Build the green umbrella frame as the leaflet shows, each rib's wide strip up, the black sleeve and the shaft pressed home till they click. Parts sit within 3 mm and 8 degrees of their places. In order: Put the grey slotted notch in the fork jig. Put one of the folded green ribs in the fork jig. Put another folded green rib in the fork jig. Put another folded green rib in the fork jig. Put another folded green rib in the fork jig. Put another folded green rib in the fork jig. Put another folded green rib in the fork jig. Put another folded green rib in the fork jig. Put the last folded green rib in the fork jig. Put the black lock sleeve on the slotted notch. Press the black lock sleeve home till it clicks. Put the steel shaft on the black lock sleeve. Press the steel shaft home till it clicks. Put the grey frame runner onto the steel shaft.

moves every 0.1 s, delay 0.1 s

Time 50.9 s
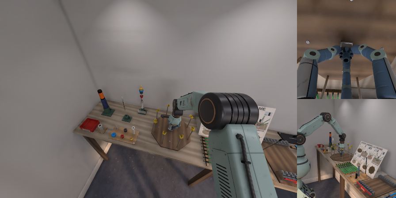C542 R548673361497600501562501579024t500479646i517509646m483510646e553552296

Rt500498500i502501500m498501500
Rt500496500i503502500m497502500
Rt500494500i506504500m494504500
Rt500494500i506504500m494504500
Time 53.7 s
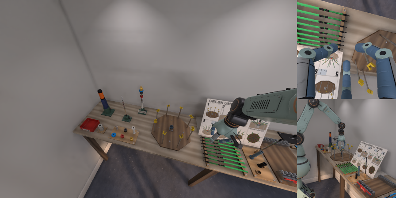C542 R600639315498600501410498543041t500471646i525514646m475515646e570520257

R530540474500470498500
R529539475500471499500
R528539476500472499500
R525537478500475499500
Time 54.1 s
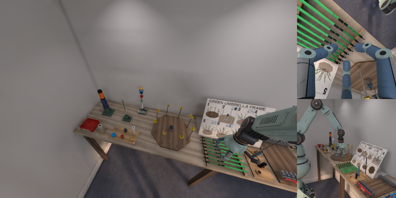C542 R613656304499600501400499501041t500471646i525514646m475515646e580525262

R520533482500480499500
R515528486500484499500
R511523490500488499500
R507516493500493499500
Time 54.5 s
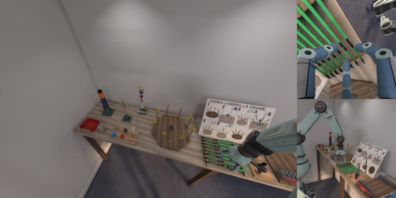C542 R620669298499600500403499476041t500471646i525514646m475515646e588532266

R504511496500496499500
R501507499
R500504500
hold
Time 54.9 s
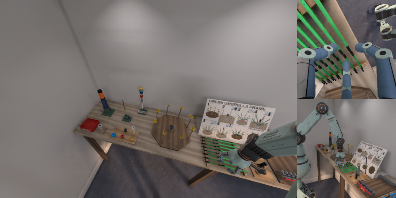C542 R621673297500600500404500473041t500471646i525514646m475515646e590534268

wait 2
R500501500t500504500i496498500m503498500
hold
R500502500t500504500i496498500m503498500
R500503500t500504500i496498500m503498500
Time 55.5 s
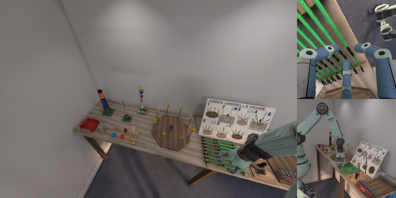C542 R621673297500600500404500473035t500475646i522513646m478513646e591534268

R500504500t500504500i496498500m503498500
R500504500m503498500
R501503501t500503499i496497498m504498498
R501503501t500501500i499499500m502499500
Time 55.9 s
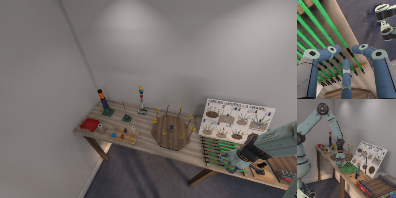C542 R622675297500600500404500473026t500479646i518511646m481511646e591535269

R500503500t500504499i495497498m505497498
R500503500t500508497i490494495m510494496
R500503500t500501500i498499500m501499500
R500504500t500496502i505503503m496502503
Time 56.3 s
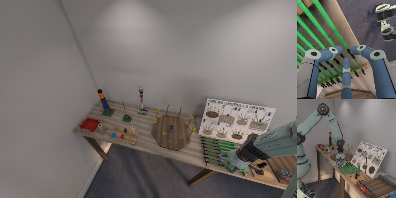C542 R622676297500600500404500473012t500485644i511506643m488507643e592536270

R500505500
R500507500500500499500
R500508499i502501500
R499508498
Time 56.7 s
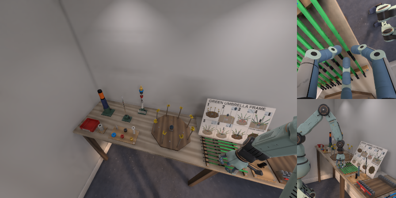C542 R622679297501600500404501473024t500480647i517510647m483510647e593538271

R500506498
R500504499
hold
hold
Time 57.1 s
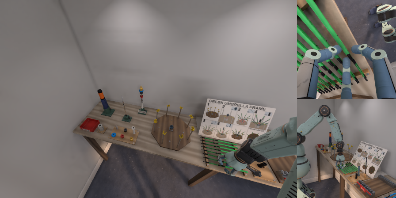C542 R622681296501600500404501473025t500479647i518510646m483510647e594539272

hold
Ri496498501
hold
hold
Ri495497500
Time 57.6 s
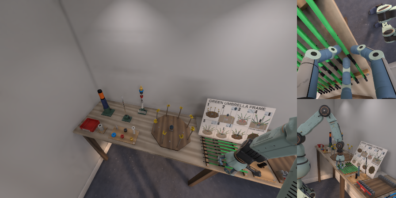C542 R622681296501600500404501473022t500479647i515509647m483510647e594539272

Ri495497499
Ri494497498
Ri494496498
Ri494496498
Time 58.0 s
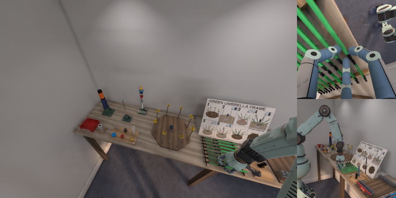C542 R622681296501600500404501473019t500479647i510506647m482510647e594539272

Ri493496497
Ri492495496
Rm501501499
Ri492496495
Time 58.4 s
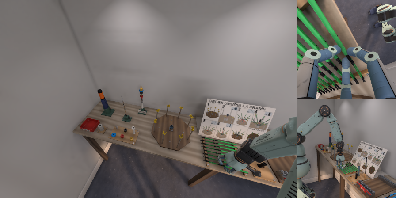C542 R622681296501600500404501473018t500479647i508504646m481509647e594539272

Ri492496495
R500498500
R500495500
R498489502500503501500
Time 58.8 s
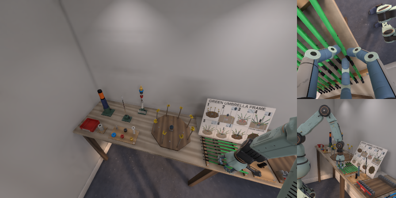C542 R622680296501600500404501473018t500478647i507505646m480509647e593538271

R495484505501508501500
R491478510503516501500
R487474515504523502500
R483470520505531503500
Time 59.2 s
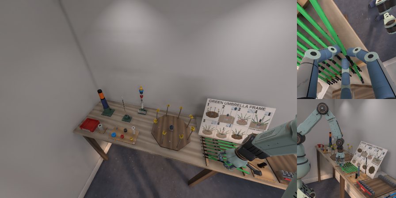C542 R618671300499600504400500495018t500478647i507505646m480509647e588532268

R479469524506539505500
R476468527506543507500
R476468527506543508500
R476468528506544509500
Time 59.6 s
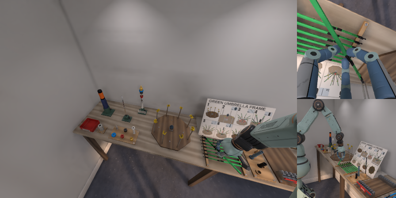C542 R608656312497599515416489553018t500478647i507505646m480509647e578525262

R476469528506543510500
R475468528506544512500
R475468528506544514500
R476468528505543515500
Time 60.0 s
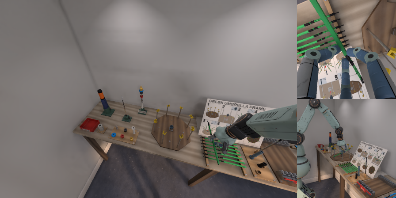C542 R597643324494596527469473591018t500478647i507505646m480509647e570520256

R476468529504542516500
R475471529504542517500
R474475530504542518500
R473483531504542520500
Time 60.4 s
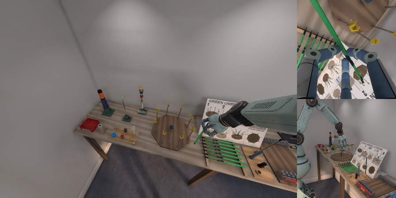C542 R586630338491592537536468588018t500478647i507505646m480509647e565517252

R473491532504540521500
R471500533503540522500
R470506534503540523500
R470510535503538523500
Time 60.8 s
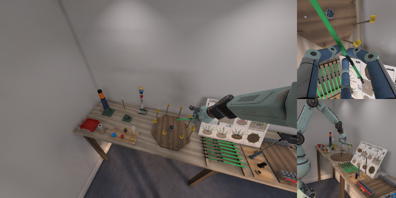C542 R573628352488587548586485549018t500478647i507505646m480509647e563519257

R469513536502538525500
R470513535502536525500
R471513533502534525500
R472512533502533526500
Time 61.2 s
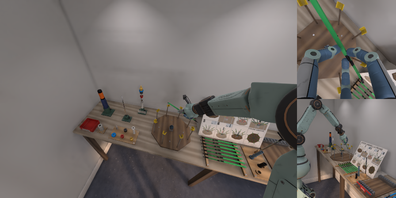C542 R560634368485580558598521496018t500478647i507505646m480509647e561525268

R473513532501531526500
R476514529501527523500
R479515525501523520500
R485515519500518516500
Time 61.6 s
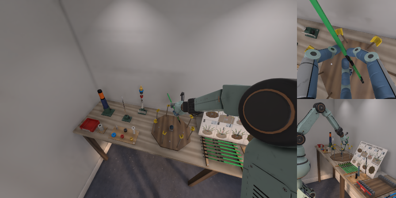C542 R549639380484574565575552460018t500478647i507505646m480509647e557532278

R489513514500513512500
R494511509501508508500
R496509505501504504500
R498508502500502502500
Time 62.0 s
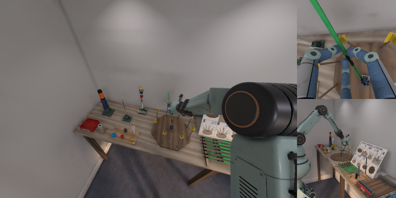C542 R545644385483572568562561450018t500478647i507505646m480509647e556536283

R500505500
hold
R500501500
hold
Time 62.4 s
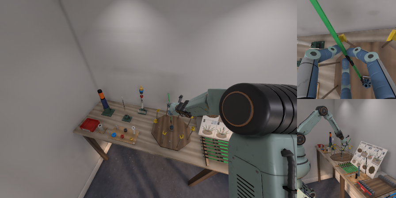C542 R545646385483572568561562450018t500478647i507505646m480509647e556537284

hold
R500501499501499500500
R501503499502498499500
R501505499
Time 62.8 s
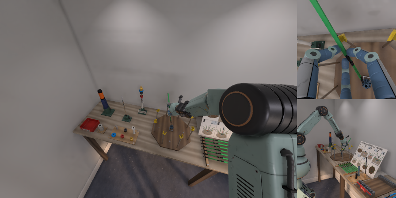C542 R545646385483571568562562452018t500478647i507505646m480509647e556537284

R500507500501498500500
R499508501500499500500
R499508501498500500500
R499507502497500500500
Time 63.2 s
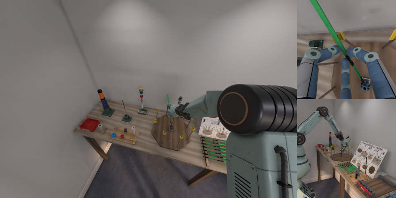C542 R545649385482571568563562452018t500478647i507505646m480509647e556539286

R500507502497500499500
R500506502497500499500
R500504502
R500502501499500500500
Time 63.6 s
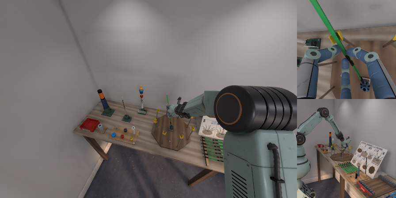C542 R545652386482574565563559450018t500478647i507505646m480509647e556541287

hold
R500500500
hold
Ri497498499m502501500
Ri499499500m501500500
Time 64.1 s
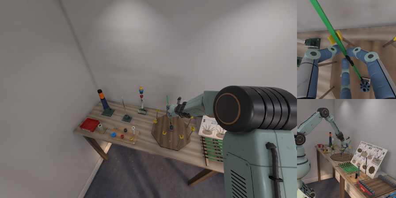C542 R545652386482574565563559450018t500478647i507505646m480508647e556541287

Rt500499500i501500500m499501500
Rt500496500i502501499m497502500
Rt500494500i504502499m495503500
Rt500494500i514508500m495505500
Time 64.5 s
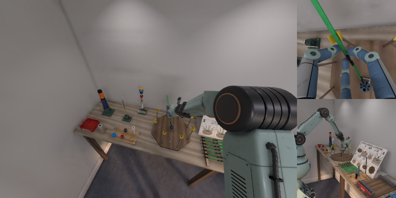C542 R545652386482574565563559450023t500476647i509505646m478509647e556541287

Rt500499500i512507501m499503500
Rt500502500m502501500
hold
R499500500m502500500
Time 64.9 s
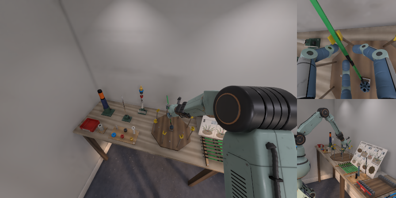C542 R545652386482574565563559450035t500474647i521512647m477512647e556541287

hold
R500499498
R501497496
R502493493500498498500
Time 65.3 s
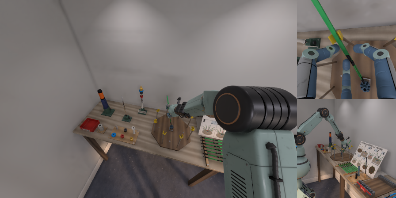C542 R545652385482574565563559450034t500475647i521513647m478513647e556540287

R505490489500495496500
R510488484500490492500
R516486479500485487500
R522486475500478481500
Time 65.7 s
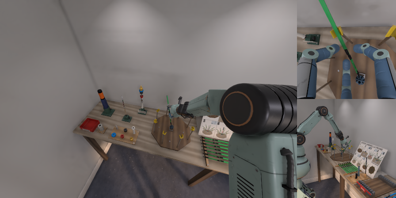C542 R548647380482576563574553457034t500475647i521513647m478513647e558534281

R525488472500472477500
R528489471499468474500
R530489470499464473500
R531489469499463474500
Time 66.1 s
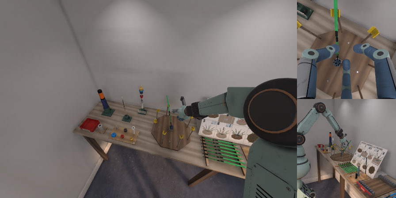C542 R559642368485582556598522495034t500475647i521513647m478513647e562527272

R531489469498462475500
R531489469498461476500
R531490469498460476500
R530492470498460478500
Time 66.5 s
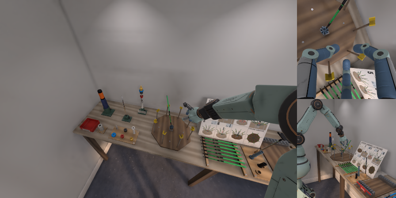C542 R573637354487588546586487550034t500475647i521513647m478513647e565522263

R530494471497460479500
R529500471497459480500
R528506472496458481500
R527514473496459483500
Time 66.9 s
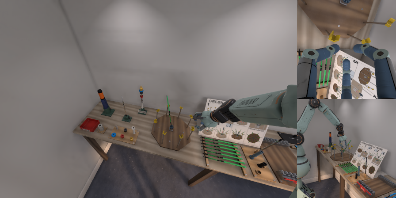C542 R586636341490593536534469589034t500475647i521513647m478513647e567520258

R527520474496458484500
R527523474496457485500
R527523474495457486500
R526524474495457487500
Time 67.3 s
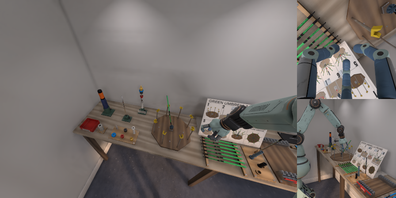C542 R597644329493596525468474591034t500475647i521513647m478513647e572522260

R527524474495456488500
R527524474495456490500
R526523474494457491500
R526524474494456492500
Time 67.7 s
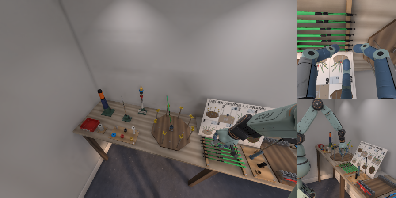C542 R609655317495599514416488553034t500475647i521513647m478513647e579526264

R526524474494456493500
R523524477494461495500
R519524481495467496500
R515522485496475497500
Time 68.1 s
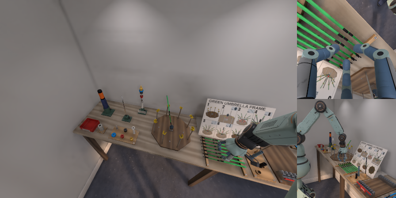C542 R620665307498600504400499495034t500475647i521513647m478513647e587532268

R510517490497483498500
R505512495498490499500
R502508498
R501504499
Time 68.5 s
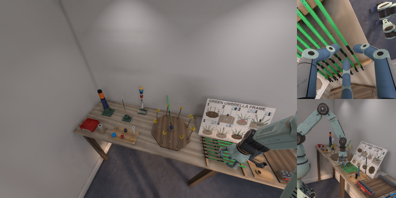C542 R624672303500600500404500473034t500475647i521513647m478513647e591536270

R500501500
hold
hold
R500501500t500505500i496498500m504498500
R500502500t500505498i495497498m505497498
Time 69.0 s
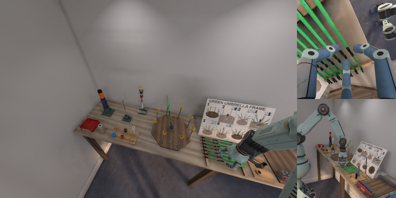C542 R624673302500600500404500473032t500476647i521512647m479512647e591536270

R500502500t500504500i497498500m504498500
R500503500t500505498i495497498m505497498
R500503500t500499501i501500501m499501501
R500503500t500499501i501500501m500500501
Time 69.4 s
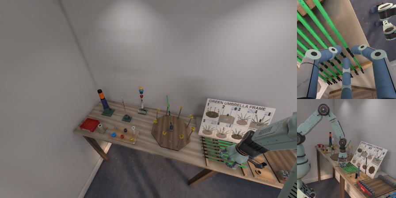C542 R624674302500600500404500473021t500481646i516509646m484509646e591537271

R500503500t500498501m499501501
R500504500
R500504501
R500503501
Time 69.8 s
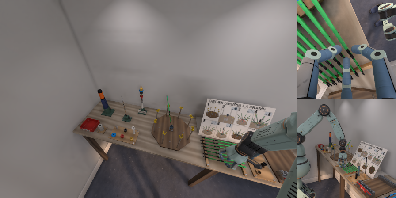C542 R624676303500600500404500473025t500479647i518510647m482510647e592538272

R500503500
R500503500
R500505500
R500508500
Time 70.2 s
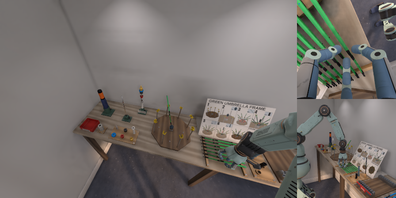C542 R624677303500600500404500473025t500479647i518510647m482510647e593539273

R500509499
R499508498
R499505498
R499503498
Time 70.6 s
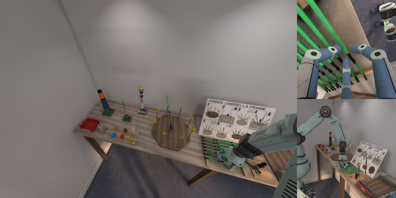C542 R624680302500600500404500473025t500479647i518510647m482510647e594541274

hold
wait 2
Ri496498501
hold
Ri496498500
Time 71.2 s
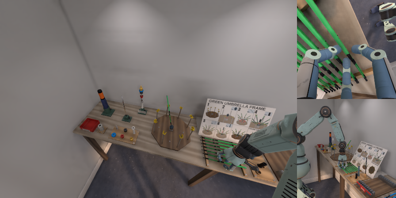C542 R623681302500600500404500473024t500479647i517509648m482510647e594541274

Ri494497499
Ri494497498
Ri494497498
Ri494496498
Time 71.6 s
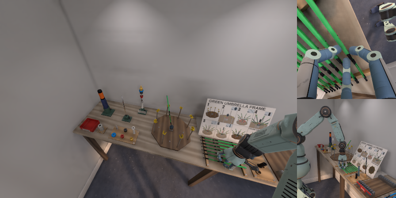C542 R623681302500600500404500473020t500479647i511506647m482510647e594541274

Ri494496498
hold
hold
R500498500i496498498
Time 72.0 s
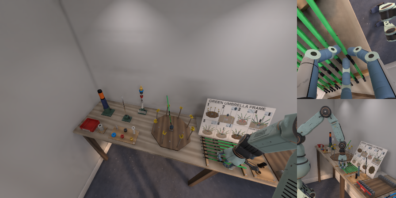C542 R623681302500600500404500473019t500479647i509505647m481510647e594541274

R500495501500501500500m502501500
R497490502501504500500
R493484505501508501500
R486477511501515503500
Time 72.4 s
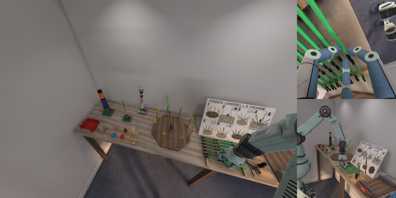C542 R622678302500600501403500477019t500479647i509505647m481510647e592538272

R479473516502522505500
R472470522502531507500
R466468527502537509500
R463467530501541511500
